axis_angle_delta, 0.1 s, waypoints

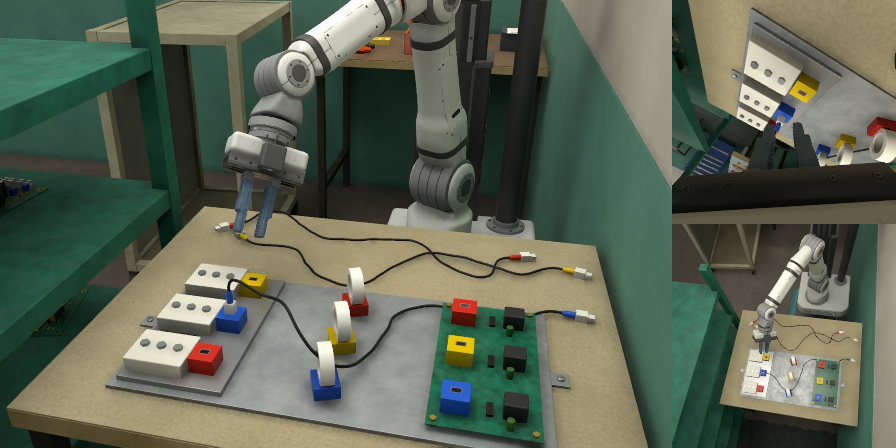R 598 -229 116, 61 -7 -79, -41 82 -39, 20. Base. Camera 1337 72 519, -87 -21 -45, -23 97 0

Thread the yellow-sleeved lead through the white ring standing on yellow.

position: -1.3 0.0 0.2; rotation: -0.62 0.60 0.51 6.2
base: 0.0 0.0 0.0
